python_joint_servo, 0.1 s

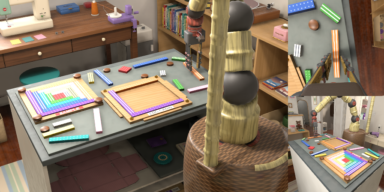R joints 32 22 28 83 -1 47 -11, 545 -331 54, 0 0 -100, -36 -93 1, 35. Torso joints 209. Base. Camera -697 990 920, 68 -54 -50, -64 -77 -3
arm.servo_j([0.566, 0.386, 0.493, 1.440, -0.009, 0.824, -0.190])
arm.gripper.move(0.035)
torso.move(0.209)
base.move(0.000, 0.000, 0.000)

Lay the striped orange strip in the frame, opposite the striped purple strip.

arm.servo_j([0.564, 0.395, 0.501, 1.441, -0.009, 0.806, -0.188])
